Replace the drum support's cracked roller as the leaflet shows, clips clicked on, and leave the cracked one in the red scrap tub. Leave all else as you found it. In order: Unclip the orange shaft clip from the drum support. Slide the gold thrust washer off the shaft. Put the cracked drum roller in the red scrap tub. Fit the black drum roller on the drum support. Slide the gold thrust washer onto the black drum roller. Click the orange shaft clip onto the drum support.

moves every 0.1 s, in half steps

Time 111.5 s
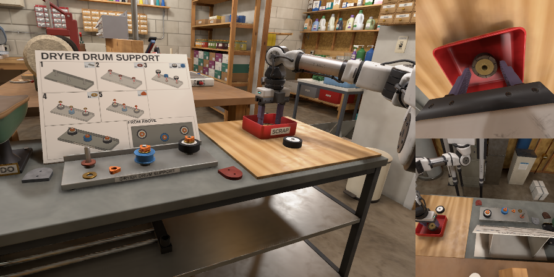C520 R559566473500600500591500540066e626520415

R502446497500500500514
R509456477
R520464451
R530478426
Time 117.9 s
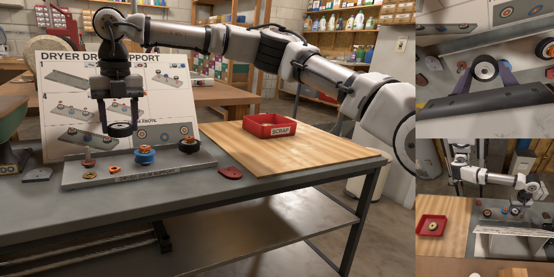C520 R448553399501600500592499540057e536504406

R441502480
R469500492
R488500499
hold
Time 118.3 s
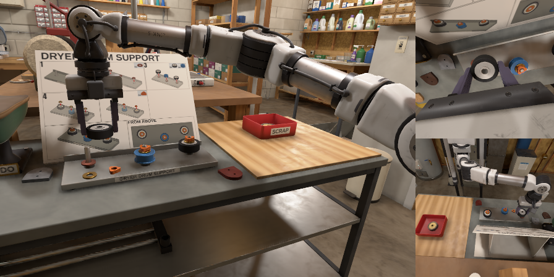C520 R439553397500600500592500540057e528506401

hold
hold
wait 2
R488504486
R475508473
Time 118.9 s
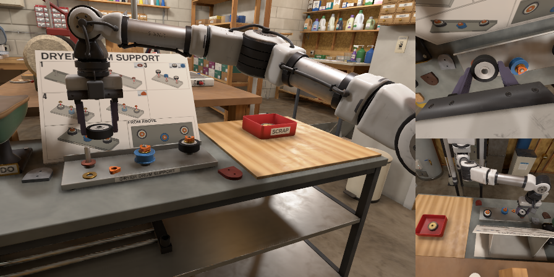C520 R439553396500600500592500540057e528506400

R471512465
R476512471
R485514482
R495518494
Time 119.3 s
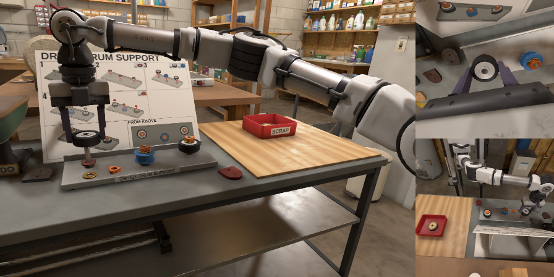C520 R434556390500600500592500540057e523507396

R500524500
R500526500
R500532500
R500538500
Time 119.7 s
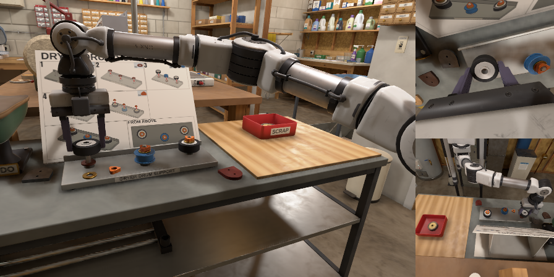C520 R434561390500600500591500540057e523510397

R500536500
R500526500
R500512500
hold
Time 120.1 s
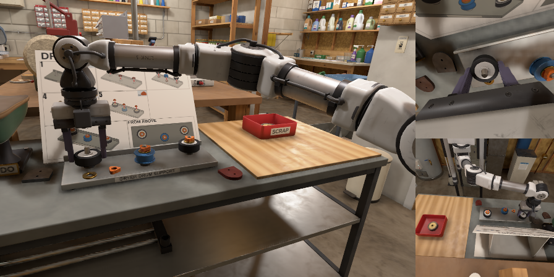C520 R434567390500600500591500540057e523513398

hold
hold
R500500500500500500511
hold
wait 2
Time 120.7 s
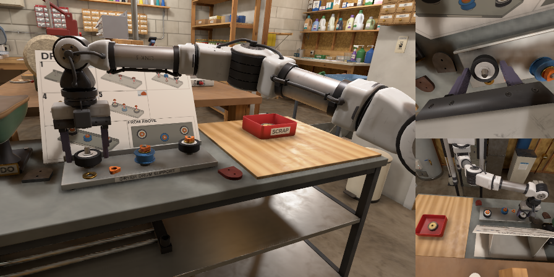C520 R434567390500600500592500540068e523513398

hold
hold
R508500486
R514500470
R517498463e514486508
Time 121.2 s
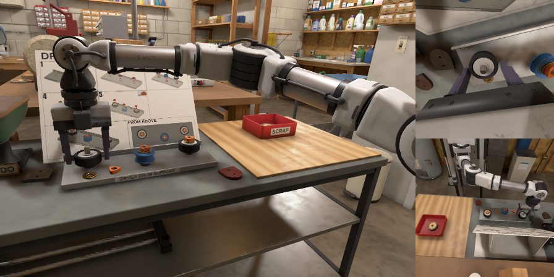C520 R435567387500600500592500540068e524512399

R518498461500500500470
R517498463
R514500466
R508500481
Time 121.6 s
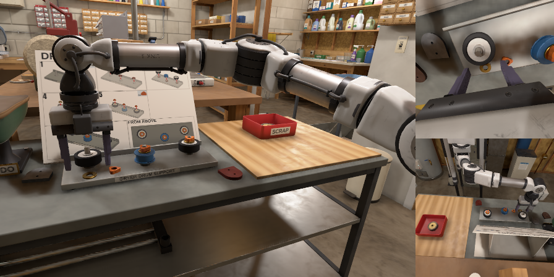C520 R438567380500600500592500540067e526510400

R503500492
hold
hold
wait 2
R500510500
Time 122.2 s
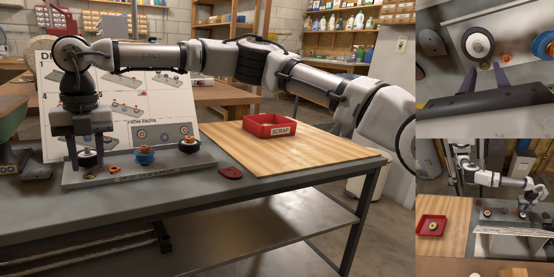C520 R439567379500600500592500540038e526510400

R500520500
R500526500
R500524500
R500514500
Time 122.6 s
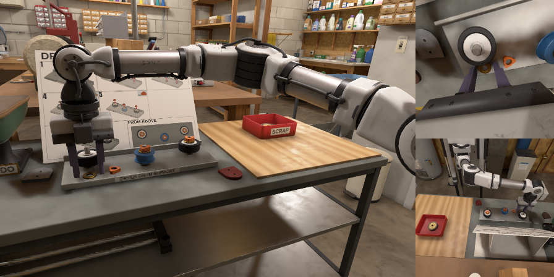C520 R439571379500600500592500540038e526512400

hold
hold
R500500500500500500462
hold
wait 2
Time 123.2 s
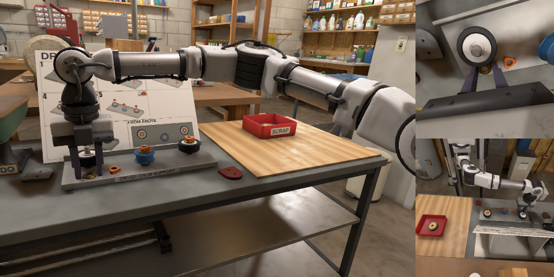C520 R439572379500600500592500540028e526512400

hold
hold
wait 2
R500480500
R500460500
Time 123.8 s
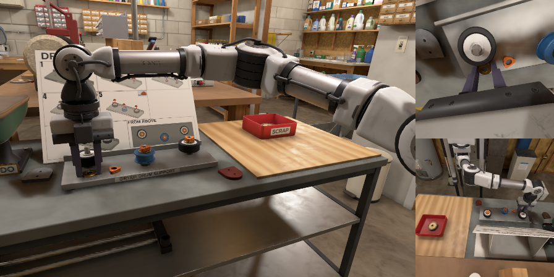C520 R439569379500600500592500540028e526512400

R500450500
R499454502
R495456514
R488456528
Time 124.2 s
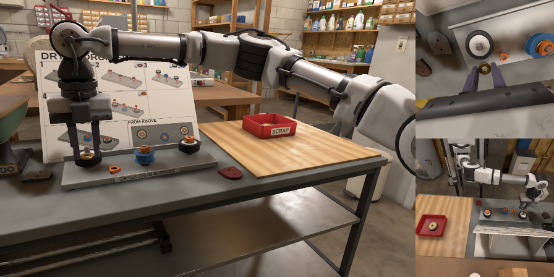C520 R438560381500600500591500540028e526507399

R480466545
R476478552
R480498542
R487510525
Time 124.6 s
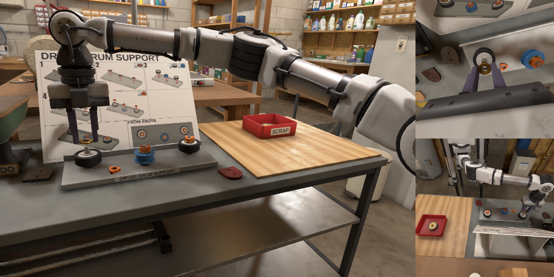C520 R434556389500600500592500540028e523507396

R495512511
hold
hold
hold
R500512500
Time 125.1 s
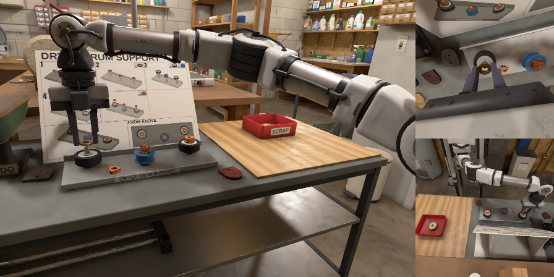C520 R434557390500600500592500540028e523508396

R500522500
R500528500
R500526500
R500516500
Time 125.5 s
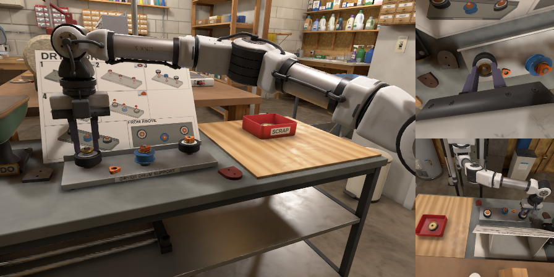C520 R434562390500600500592500540028e523510397

hold
R500500500
hold
R500500500500500500510
R500500500500500500509
hold
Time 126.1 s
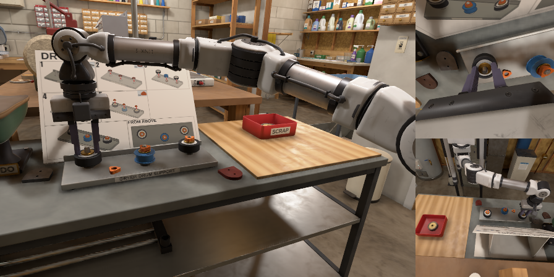C520 R434563390500600500592500540036e523510397

hold
hold
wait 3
R500480500
R503462500
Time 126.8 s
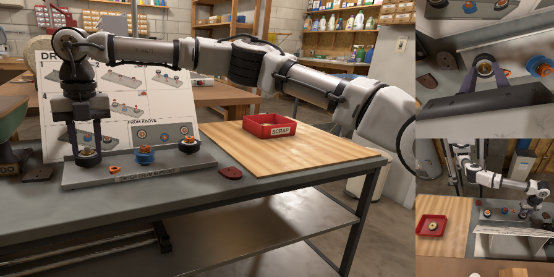C520 R434562391500600500592500540037e523510397

R522466493
R546486486
R568498480
R576502475
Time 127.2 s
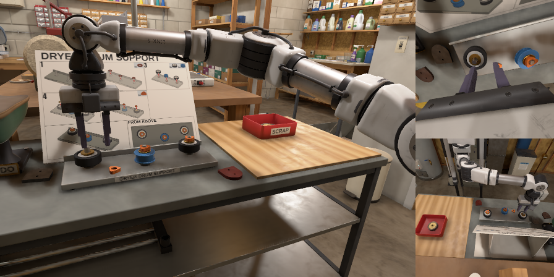C520 R442558388500600501592500540037e530506402

R560522481
R534542490
R512548496
R504534498
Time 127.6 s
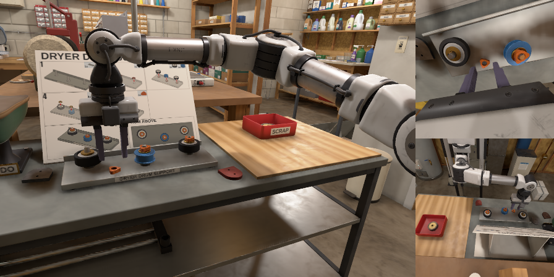C520 R450564385500600501592500540037e537507408

R503518500
hold
hold
hold
R500508500
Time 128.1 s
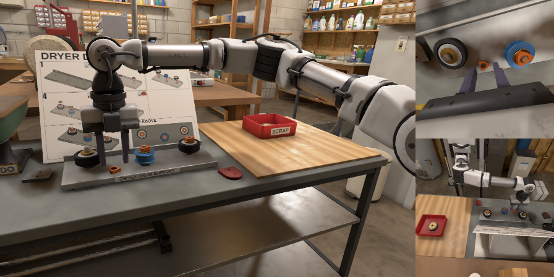C520 R451567385500600500592500540037e537509408

R500518500
R500524500
R500520500
R500514500
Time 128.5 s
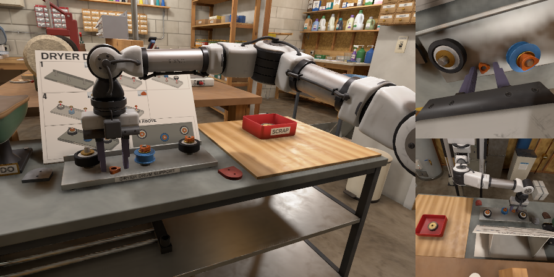C520 R451571385500600500592500540037e537510409

hold
hold
R500498500500500500463
hold
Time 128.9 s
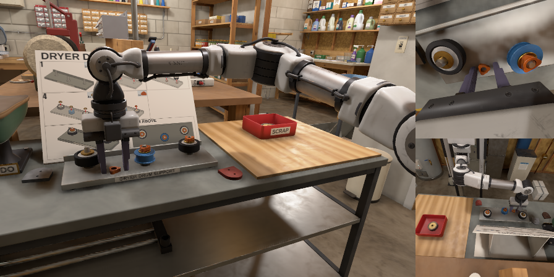C520 R451571385500600500592500540037e537511409

hold
hold
hold
hold
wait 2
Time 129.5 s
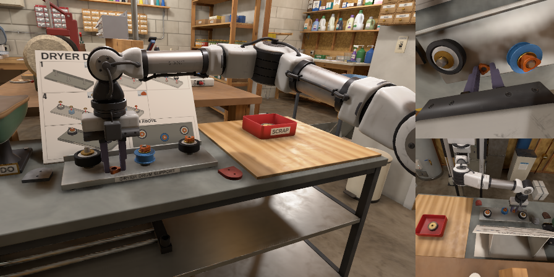C520 R451571385500600500592500540023e537511409

R500480500
R500462500
R500454500
R496456502
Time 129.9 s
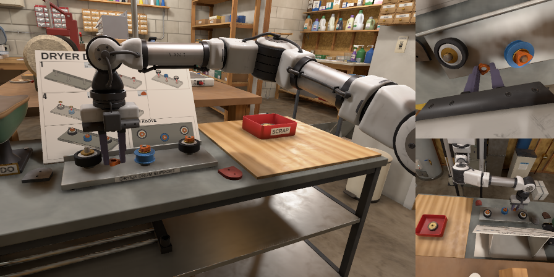C520 R451565385500600500592500540023e537508408

R480454508
R460454511
R437464519
R427480524
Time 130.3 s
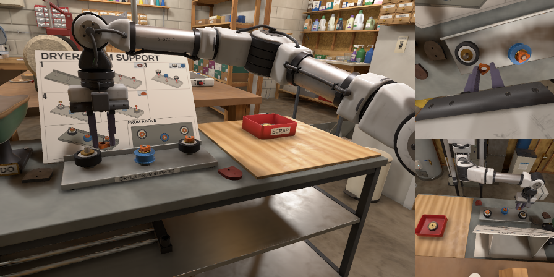C520 R443556388500600500591500540023e531505403

R440500519
R462512512
R483512507
hold
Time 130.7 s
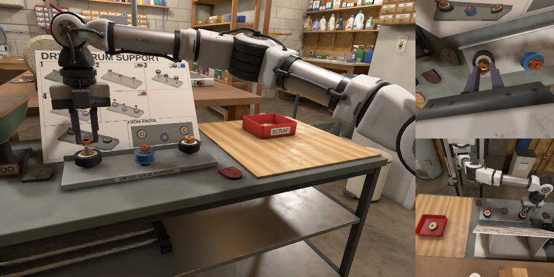C520 R434557391500600500592500540023e523508397

hold
hold
R500504497
R500508497
R501514498
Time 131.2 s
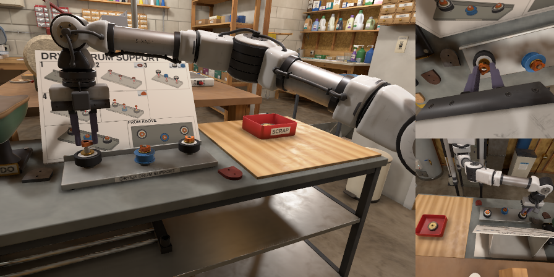C520 R434558390500600500591500540023e523508397

R500516500
R500518500
R500518500
R500520500
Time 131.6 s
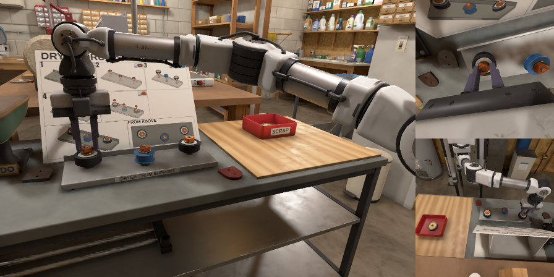C520 R434561390500600500592500540023e523510397

R500518500
R500520500
hold
hold
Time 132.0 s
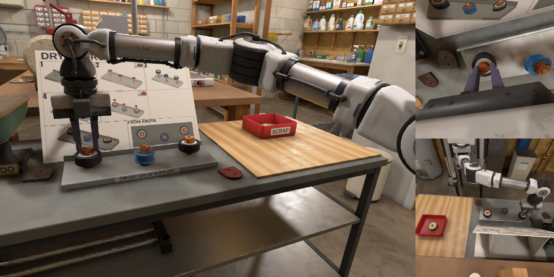C520 R434561390499600500592500540023e523510398

R500510500
R500504500
R500498500
R500494500
hold
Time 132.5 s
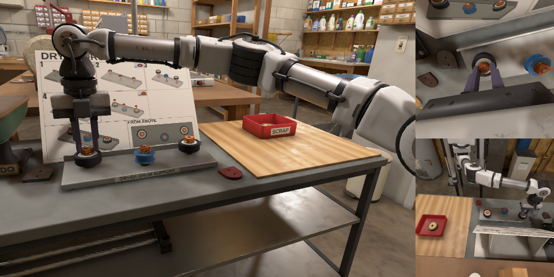C520 R434561390500600500592500540023e523510397

hold
R500494500500500500519
hold
hold
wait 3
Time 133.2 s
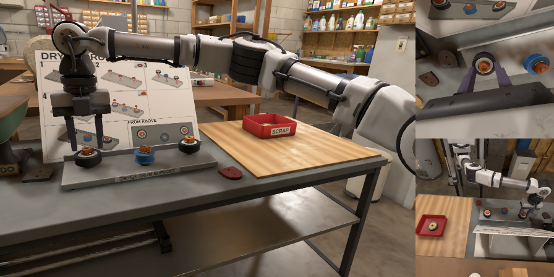C520 R434560390500600500592500540042e523509397

R500488500500500500518
R501464498
R503440492
R507426483
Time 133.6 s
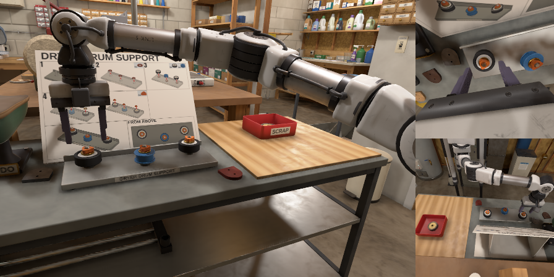C520 R434554390500600500592500540060e523506396

R510430475
R511444474
R509466480
R505486489
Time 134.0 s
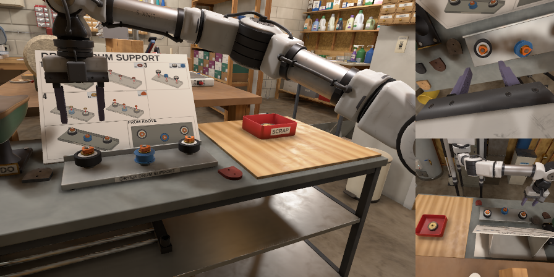C520 R436542385500600500591500540060e524500395

hold
hold
hold
hold
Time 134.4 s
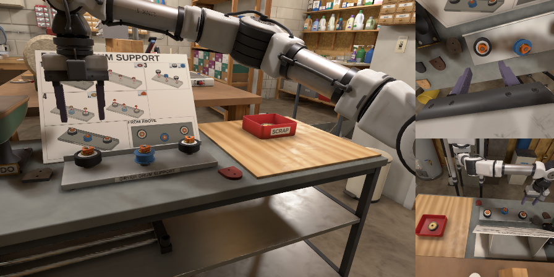C520 R437542385500600500591500540060e524500395

hold
hold
hold
hold
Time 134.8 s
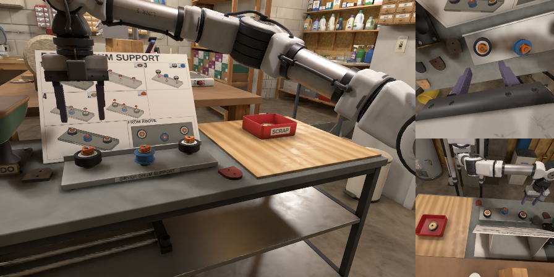C520 R437542385500600500591500540060e524500395

done
